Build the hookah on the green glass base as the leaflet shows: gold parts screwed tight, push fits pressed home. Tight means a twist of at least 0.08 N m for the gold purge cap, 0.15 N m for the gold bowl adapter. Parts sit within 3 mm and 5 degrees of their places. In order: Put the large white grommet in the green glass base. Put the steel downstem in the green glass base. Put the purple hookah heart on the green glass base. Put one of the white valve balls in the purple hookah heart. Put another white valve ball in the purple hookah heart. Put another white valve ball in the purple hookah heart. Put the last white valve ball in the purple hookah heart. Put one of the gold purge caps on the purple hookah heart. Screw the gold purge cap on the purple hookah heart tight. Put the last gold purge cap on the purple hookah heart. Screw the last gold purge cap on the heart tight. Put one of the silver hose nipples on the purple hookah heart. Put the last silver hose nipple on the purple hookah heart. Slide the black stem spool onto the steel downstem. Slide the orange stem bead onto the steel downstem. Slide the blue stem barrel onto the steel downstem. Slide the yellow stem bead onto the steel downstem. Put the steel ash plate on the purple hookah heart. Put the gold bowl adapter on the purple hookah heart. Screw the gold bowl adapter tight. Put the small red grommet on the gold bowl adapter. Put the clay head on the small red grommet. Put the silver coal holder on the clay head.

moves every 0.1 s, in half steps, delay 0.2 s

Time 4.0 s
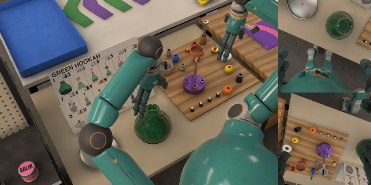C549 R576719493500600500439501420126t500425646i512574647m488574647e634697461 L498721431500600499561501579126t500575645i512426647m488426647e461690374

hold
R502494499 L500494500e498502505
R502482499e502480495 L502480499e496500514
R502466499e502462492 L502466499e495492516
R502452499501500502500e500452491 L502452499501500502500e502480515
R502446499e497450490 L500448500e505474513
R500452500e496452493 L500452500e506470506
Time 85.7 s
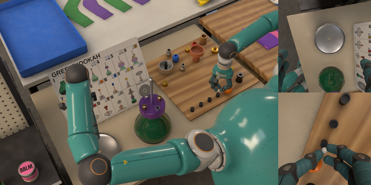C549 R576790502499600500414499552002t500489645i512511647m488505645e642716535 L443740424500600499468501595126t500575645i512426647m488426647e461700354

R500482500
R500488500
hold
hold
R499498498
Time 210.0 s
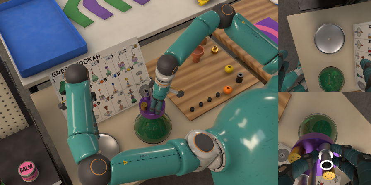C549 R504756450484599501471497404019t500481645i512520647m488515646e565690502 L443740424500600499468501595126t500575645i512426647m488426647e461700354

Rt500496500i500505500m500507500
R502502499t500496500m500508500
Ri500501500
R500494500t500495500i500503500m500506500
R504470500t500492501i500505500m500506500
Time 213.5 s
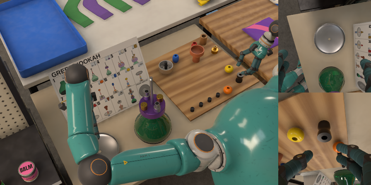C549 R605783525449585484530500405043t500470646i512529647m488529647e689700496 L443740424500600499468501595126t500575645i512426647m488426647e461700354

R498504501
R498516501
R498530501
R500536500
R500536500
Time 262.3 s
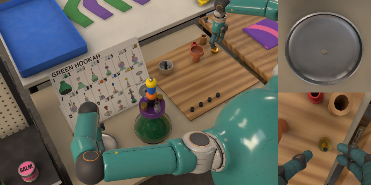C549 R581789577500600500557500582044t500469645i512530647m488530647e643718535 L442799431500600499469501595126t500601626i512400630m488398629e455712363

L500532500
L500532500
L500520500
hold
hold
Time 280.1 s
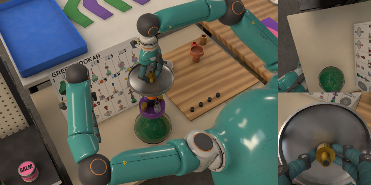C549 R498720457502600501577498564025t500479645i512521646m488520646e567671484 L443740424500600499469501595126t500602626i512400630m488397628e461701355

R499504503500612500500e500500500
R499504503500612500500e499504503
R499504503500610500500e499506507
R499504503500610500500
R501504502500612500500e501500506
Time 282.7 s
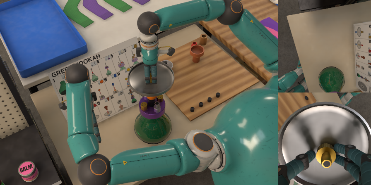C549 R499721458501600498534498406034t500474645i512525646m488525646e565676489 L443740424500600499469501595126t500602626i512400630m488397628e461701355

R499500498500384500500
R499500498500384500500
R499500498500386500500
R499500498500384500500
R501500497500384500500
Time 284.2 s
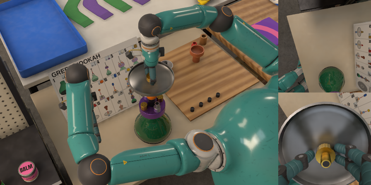C549 R499721457499600501456498590035t500473645i512525646m488526646e561685493 L443740424500600499469501595126t500602626i512400630m488397628e461701355

R501500502500384500500
R501498502500386500500e498506505
R501500502500392500500
R501500502500416500500
R498502501500444500500
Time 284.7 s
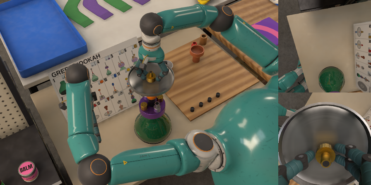C549 R499720458498600499400498505035t500473645i512525646m488526646e561687494 L443740424500600499469501595126t500602626i512400630m488397628e461700355

R498500501500470500500
R500500500
hold
hold
hold
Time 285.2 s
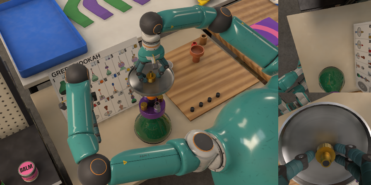C549 R499721458498600498402498479035t500473645i512525646m488526646e561688494 L443740424500600499469501595126t500602626i512400630m488397628e461700355

R500498500502500499500t500503500i500496500m500496500
Rt500504500i500495500
R500498500501500497500m500496500
R500498500503504496500t500504500i500499500m500496500
R499500498501522497500t500499500m500501500
R499500498500548500500t500503499i500496499m500497499
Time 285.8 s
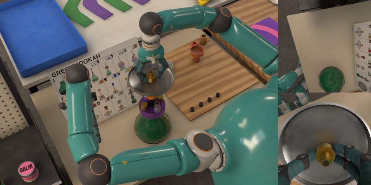C549 R499720458499600499402499479030t500476645i512523647m488522647e560687493 L443740424500600499469501595126t500602626i512400630m488397628e461700355

R500500500500578500500t500507498i500493498m500494498
R500500500500602500500
R499500498500614500500t500507498e511480496
R499498498500614500500t500508498i500494499m500494499
R500498500500616500500t500509497i500493498
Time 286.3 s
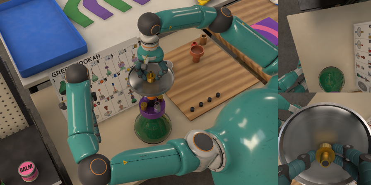C549 R499720457501600500415501552026t500478645i512521646m488521646e561684492 L443740424500600499469501595126t500602626i512400630m488397628e461701355

R500500500500616500500t500510497i500492498m500493498
R499500498501616502500m500492498
R499500498500616500500
R498500501500616500500t500510497
R498498501500616500500e510478490
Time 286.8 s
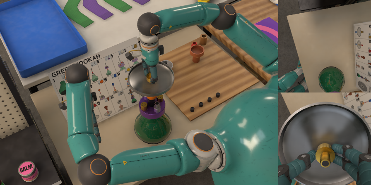C549 R499721457500600499506501600025t500478645i512520646m488520646e563680490 L443740424500600499469501595126t500602626i512400630m488397628e461701355

R500500500500614500500
R500500500500614500500
R498500501501614502500
R498500501501618502500e514476488
R501500502500616500500
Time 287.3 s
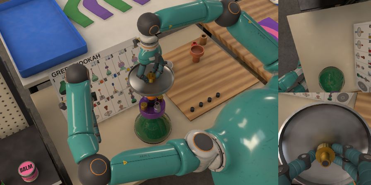C549 R498721457500600500591500541025t500478645i512520646m488520646e566675488 L443740424500600499469501595126t500602626i512400630m488397628e461701355

R501500502500616500500
R499500503500614500500
R501500502500616500500e513476482
R501500502500614500500e509484488
R501500502501612502500
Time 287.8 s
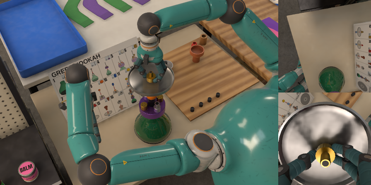C549 R498721458500600500585500448025t500478645i512520646m488520646e569669484 L443740424500600499469501595126t500602626i512400630m488397628e461701355

R501500502500610500500e502498499
R501500502500610500500e499504503
R501500502500610500500e493516516
R503500501500608500500e492518518
R501500502500592500500
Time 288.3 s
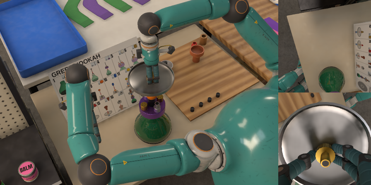C549 R499721458500600500488500401025t500478645i512520647m488520646e569669484 L443740424500600499469501595126t500602626i512400630m488397628e461701355

R500500500500562500500
R500500500500534500500
hold
R500500500500502500500
hold
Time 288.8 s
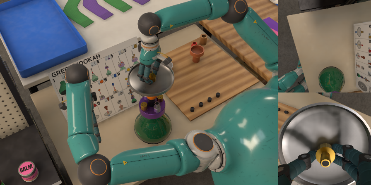C549 R499721458500600500441500419025t500478645i512521647m488520646e569670484 L443740424500600499469501595126t500602626i512400630m488397628e461701355

Rt500508497i500493498m500493498
R500498500t500504499i500497499m500497499
Rt500499500i500501500m500501500
R500498500500482500500t500498500i500502500m500502500
R500500500500458500500t500497500i500503500m500503500
R500500500500428500500t500497500i500503500m500503500
R500502500500402500500m500503500
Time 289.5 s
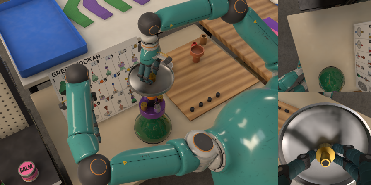C549 R499721458500600500453500412030t500476645i512523647m488523647e568670485 L443740424500600499469501595126t500602626i512400630m488397628e461701355

R498502501500390500500i500502500
R498500501500384500500
R499500498500384500500t500499500
R499500498500384500500
R499500498500384500500
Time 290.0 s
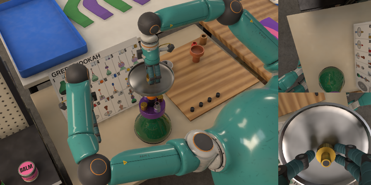C549 R499721458500600499559499419036t500473645i512526647m488526647e566676489 L443740424500600499469501595126t500602626i512400630m488397628e461701355

R499500498500386500500
R499502498500384500500
R500500500500386500500
R502500499501384502500
R501500497501384502500
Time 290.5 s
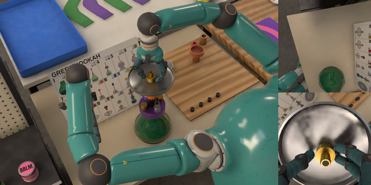C549 R498721458500600499600500503036t500473645i512526647m488526647e563682491 L443740424500600499469501595126t500602626i512400630m488397628e461701355

R501500497502384499500
R502500499502386499500
R502500499500384500500e497508504
R500500500500384500500e504494500
R500500500500386500500
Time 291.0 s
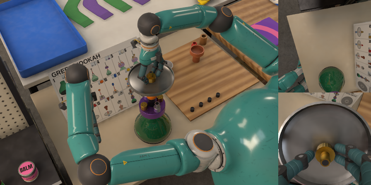C549 R499720457500600499533501594036t500473645i512526647m488526647e561686492 L443740424500600499469501595126t500602626i512400630m488397628e461701355

R502500499500386500500e501500502
R503500501500384500500e504496503
R501500502500384500500
R501500502500384500500e500498500
R499500503500384500500
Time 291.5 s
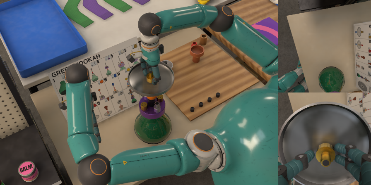C549 R499720457500600499441500581036t500473645i512526647m488526647e561685492 L443740424500600499469501595126t500602626i512400630m488397628e461701355

R501498502500386500500e498502501
R500500500500388500500
R500500500500410500500
R500502500500438500500
R499500503502466499500
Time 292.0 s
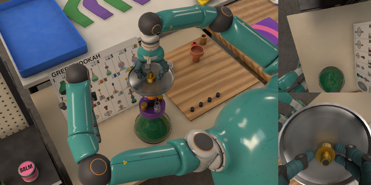C549 R499720458500600499401500488036t500473645i512526647m488526647e560687493 L443740424500600499469501595126t500602626i512400630m488397628e461701355

R500500500
hold
hold
hold
hold
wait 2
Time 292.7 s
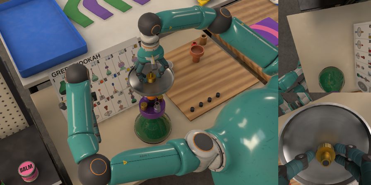C549 R499720458500600500402500479036t500473645i512526647m488526647e560687493 L443740424500600499469501595126t500602626i512400630m488397628e461701355

hold
R500498500498500501500t500505500i500494500m500495500
hold
R500500500t500505500m500495500
R500502500500504500500t500502500i500499500m500495500
R500502500500522500500t500503499i500496499m500497499
R500502500500546500500t500508498i500493498m500494498
R499500498500578500500t500511496i500491497m500492497
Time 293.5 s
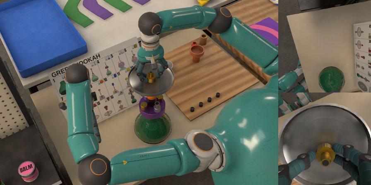C549 R499720457500600499402500482028t500477646i512522647m488522647e560687493 L443740424500600499469501595126t500602626i512400630m488397628e461701355

R499500498500602500500t500509497i500493498m500494498
R500500500500612500500t500510497i500492498m500492498e510480497
R499500498500616500500t500511497i500491498
R499500498500616500500
R499500498500614500500i500491497m500491497
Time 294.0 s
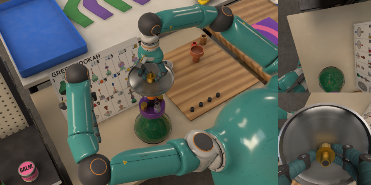C549 R499720457500600500428500570026t500478645i512521647m488521647e562683492 L443740424500600499469501595126t500602626i512400630m488397628e461700355

R499500498500614500500
R499500498501616502500
R499500498501616502500e511480491
R500500500498616501500
R498500501498614501500
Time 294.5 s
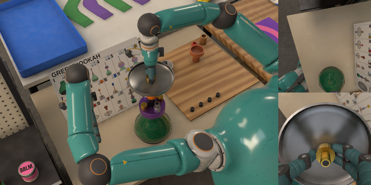C549 R499721457500600500517500599026t500478645i512521647m488521646e564679490 L443740424500600499469501595126t500602626i512400630m488397628e461700355

R497500499500616500500e510478485
R498500501500616500500
R498500501500614500500
R500500500500614500500
R500500500500616500500
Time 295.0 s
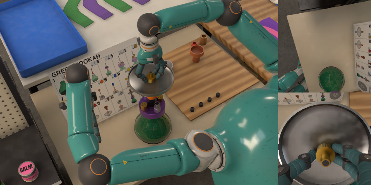C549 R498721457500600500598500521026t500478645i512521647m488521646e566674487 L443740424500600499469501595126t500602626i512400630m488397628e461701355

R500500500500616500500e513476482
R498500501500616500500
R500500500500612500500e505490493
R500500500500610500500
R501500502500612500500e503498501
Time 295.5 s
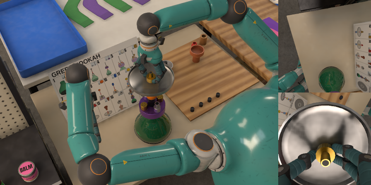C549 R498721458501600500565499424026t500478646i512520647m488521646e568669483 L443740424500600499469501595126t500602626i512400630m488397628e461700355

R500500500500610500500
R500502500500612500500e498506508
R500502500500610500500e493520520
R501500502500590500500
R500500500500562500500
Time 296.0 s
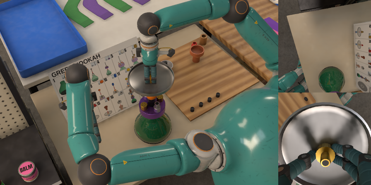C549 R499721458500600499467499405026t500478646i512520646m488521646e568670485 L443740424500600499469501595126t500602626i512400630m488397628e461701355

R500500500500534500500
R500500500500512500500
R500500500500502500500
hold
Rt500510496i500493498m500493498
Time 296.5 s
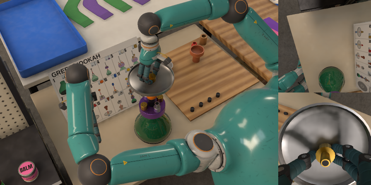C549 R499721458500600499441500419026t500478646i512520646m488521646e569669484 L443740424500600499469501595126t500602626i512400630m488397628e461701355

Rt500504498i500497499m500497499
R500498500500498500500t500499500i500501500m500501500
R498498501500482500500t500498500i500502500m500502500
R498500501500460500500t500497500i500503500m500503500
R500502500500428500500t500497500i500503500m500504500
R500502500500402500500m500503500
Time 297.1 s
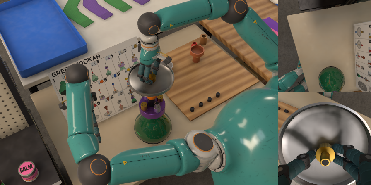C549 R499721458500600499453500412031t500475645i512523647m488523646e568670485 L443740424500600499469501595126t500602626i512400630m488397628e461701355

R498500501500388500500i500502500
R497500499500384500500t500499500
R499500498500386500500i500501500
R499500498500386500500
R499500498500384500500
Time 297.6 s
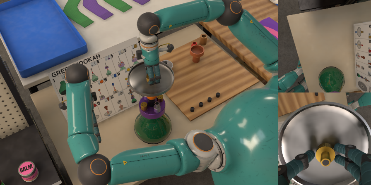C549 R498721458501600499550499413036t500473646i512525647m488525646e565676488 L443740424500600499469501595126t500602626i512400630m488397628e461701355

R499500498500384500500
R499500498500384500500
R499500498501384502500
R500502500501384502500
R502500499500384500500
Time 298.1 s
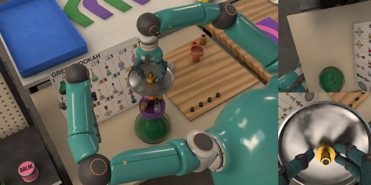C549 R498721457500600500599500514036t500473646i512526647m488525646e563681491 L443740424500600499469501595126t500602626i512400630m488397628e461701355

R502500499502384499500
R501500497500384500500
R502500499500386500500
R503500501500386500500e504496503
R500500500500384500500
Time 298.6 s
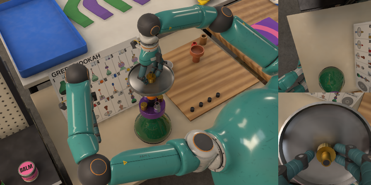C549 R499721457500600500534500594036t500473646i512526647m488525646e560686492 L443740424500600499469501595126t500602626i512400630m488397628e461701355

R500500500500384500500
R501502502500386500500e504496503
R501500502500384500500
R503496501500384500500e501500502
R501500502500384500500e503496501
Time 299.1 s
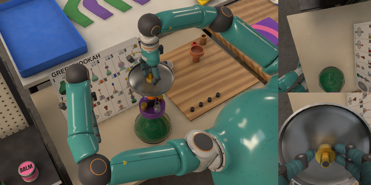C549 R499721457499600499441500581036t500473646i512526647m488525646e561685492 L443740424500600499469501595126t500602626i512400630m488397628e461701355

R499500503500386500500
R501500502500390500500
R500500500500410500500
R500500500500436500500
R500500500500466500500
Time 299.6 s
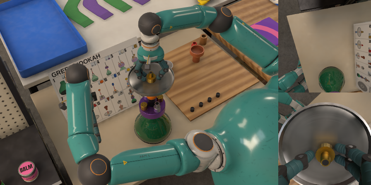C549 R499721458500600499401499488036t500473646i512526647m488525646e560687493 L443740424500600499469501595126t500602626i512400630m488397628e461701355

R500500500500488500500
hold
hold
Rt500505500i500495500m500496500
R500502500
Rt500505500i500495500m500496500
